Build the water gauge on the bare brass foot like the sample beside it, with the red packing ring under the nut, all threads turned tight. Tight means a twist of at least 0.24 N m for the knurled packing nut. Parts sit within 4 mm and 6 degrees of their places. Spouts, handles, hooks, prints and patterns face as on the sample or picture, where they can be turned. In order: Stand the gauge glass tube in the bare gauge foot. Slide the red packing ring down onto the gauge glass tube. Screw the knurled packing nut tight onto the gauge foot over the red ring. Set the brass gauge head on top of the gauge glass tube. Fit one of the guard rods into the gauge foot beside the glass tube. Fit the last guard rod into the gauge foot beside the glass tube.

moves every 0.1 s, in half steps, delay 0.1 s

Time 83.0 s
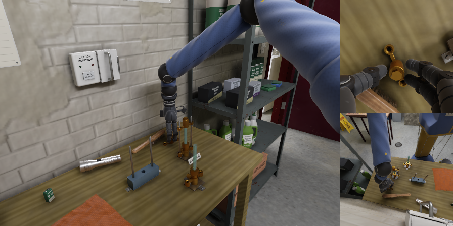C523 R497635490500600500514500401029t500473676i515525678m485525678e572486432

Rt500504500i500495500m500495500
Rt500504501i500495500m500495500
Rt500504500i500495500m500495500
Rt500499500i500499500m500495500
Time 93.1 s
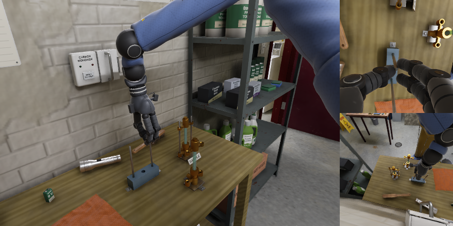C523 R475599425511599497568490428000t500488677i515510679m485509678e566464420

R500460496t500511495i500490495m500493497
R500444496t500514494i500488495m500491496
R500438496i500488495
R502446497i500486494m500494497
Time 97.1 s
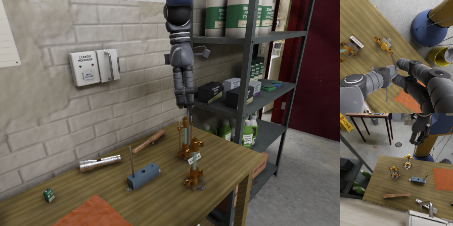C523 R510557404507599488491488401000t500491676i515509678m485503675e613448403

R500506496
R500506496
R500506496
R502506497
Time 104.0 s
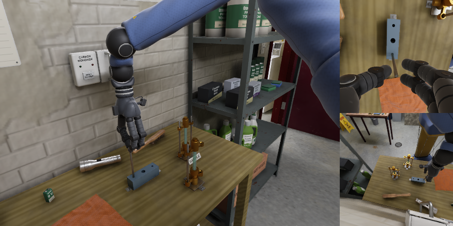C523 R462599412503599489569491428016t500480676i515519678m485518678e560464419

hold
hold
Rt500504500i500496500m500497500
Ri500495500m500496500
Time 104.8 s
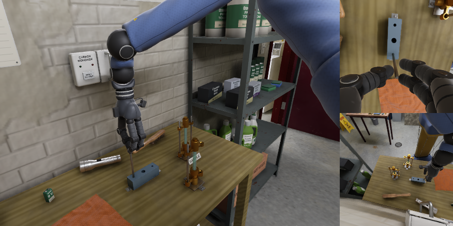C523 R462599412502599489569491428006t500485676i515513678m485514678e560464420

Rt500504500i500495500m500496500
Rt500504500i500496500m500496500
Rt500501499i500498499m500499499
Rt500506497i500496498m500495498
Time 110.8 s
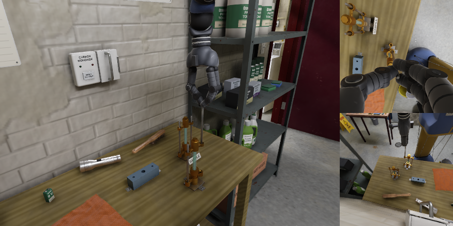C523 R527561420504599488578490439000t500491676i515503676m485510678e626447397

hold
hold
hold
R502498497
hold
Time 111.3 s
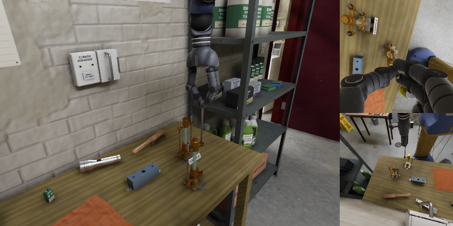C523 R527561420504599488578490439000t500491676i515503676m485510678e627447397

R502496497
hold
hold
R502512497
R502530497
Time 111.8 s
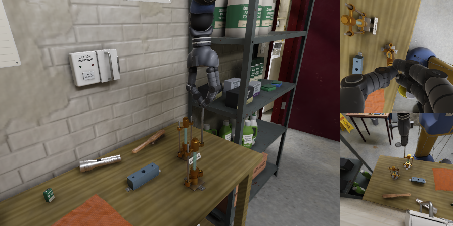C523 R527562420504599489578490439000t500491676i515503676m485510678e627448397

R499548497
R499560497
R499566497500500500500
R500566496
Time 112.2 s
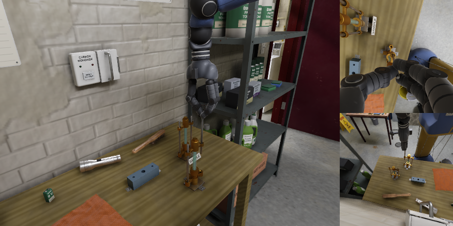C523 R527574420505599488578489439000t500491676i515503676m485510678e625454404

R500566496
R500560496
R502548497
R502532497
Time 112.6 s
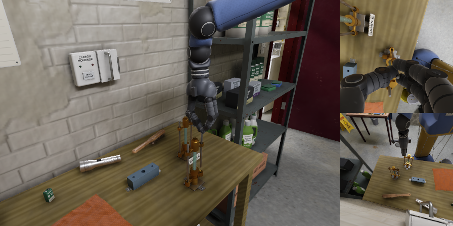C523 R527588420505599488578489439000t500491676i515503676m485510678e623460410

R500514496501500498500
R500502496
hold
hold
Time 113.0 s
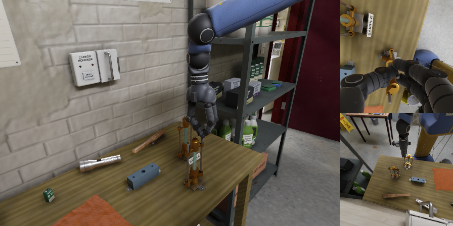C523 R527590420506599488578488438000t500491676i515503676m485510678e622461411

R502498497
R502504497
R499508497
R499508497
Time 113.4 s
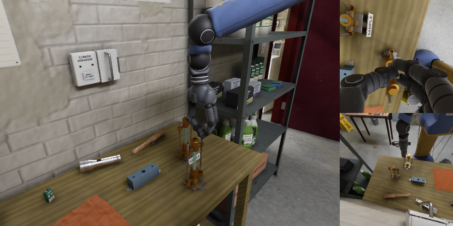C523 R527592419505599488578488438000t500491676i515503676m485510678e622462411

R500508496
R500508496
R500506496
R499506497
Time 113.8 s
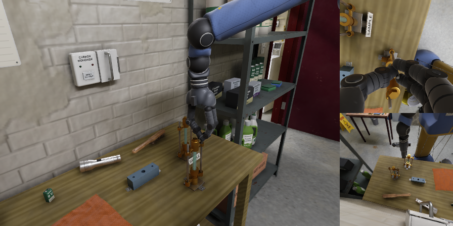C523 R527594419506599488578488439000t500491676i515503676m485510678e621463413

R499504497
hold
R502498497
hold
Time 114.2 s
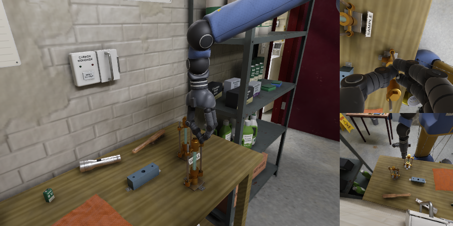C523 R526595419505599488578488438000t500491676i515503676m485510678e621463413

hold
Rt500505498i500497499m500493497
Rt500501500i500499500m500499500
Rt500498500i500502500m500501500
Rt500497500i500503500m500503500
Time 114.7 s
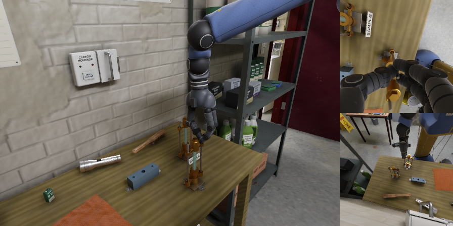C523 R527595419505599488578488438000t500490676i515503677m485511678e621464413

Rt500496500i500504500m500504500
Rt500491500i500511501m500508500
Ri500511501
Ri500510501m500504500
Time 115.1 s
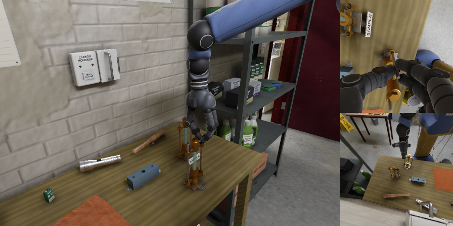C523 R527595419505599488578488438007t500484676i515510677m485516678e621464413

Ri500506501
Rt500499501
hold
hold
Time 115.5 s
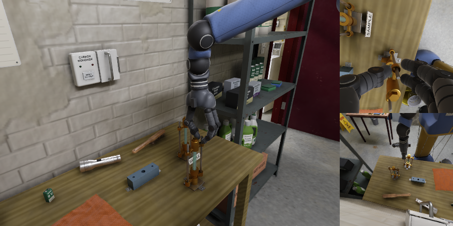C523 R527595419505599488578488438016t500480677i515517678m485519678e621464413

R499484497i500501500
R499468497
R500450496
R502438492502500501500t500496500i500504500m500504500
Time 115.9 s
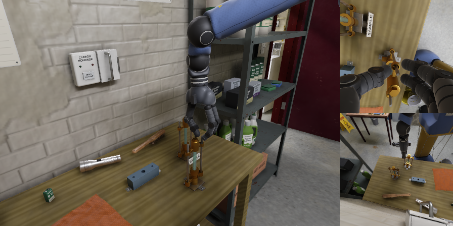C523 R527588419505599489578489438016t500480677i515518678m485519678e622461410

R507426483505500503500t500488500i500513500m500512500
R512420475510500506500t500480500i500520500m500520500
R514428471513500505500t500477500i500524500m500523500
R514440471511500504500m500517500
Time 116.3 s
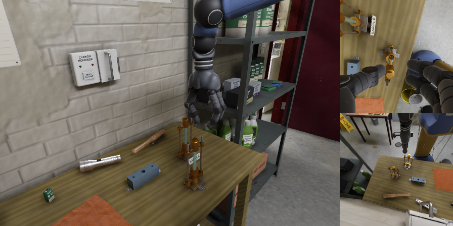C523 R529574415502600495578496438051t500462677i515536678m485536678e631455402

R508456477508500502500e527484472
R504472484505500503500e518490480
R502484492e512498491
hold
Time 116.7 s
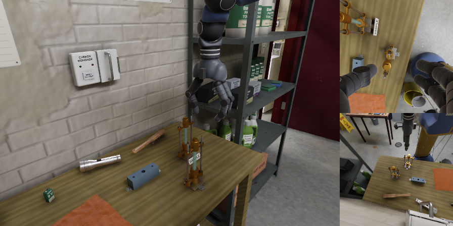C523 R530567412499600500578500438069t500453677i515545678m485545678e635451397

hold
hold
hold
hold
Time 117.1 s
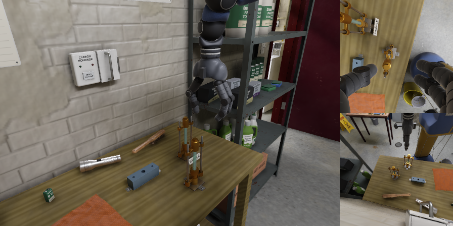C523 R530568413500600500578500438070t500453677i515545678m485545678e635452397

hold
hold
hold
hold
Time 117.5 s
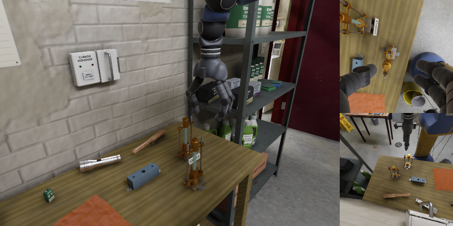C523 R530568413500600500578500438070t500453677i515545678m485545678e635452397

hold
hold
hold
hold
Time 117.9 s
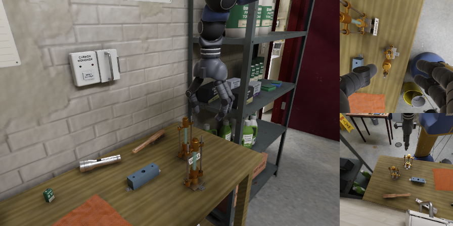C523 R530568413500600500578500438070t500453677i515545678m485545678e635452397

done
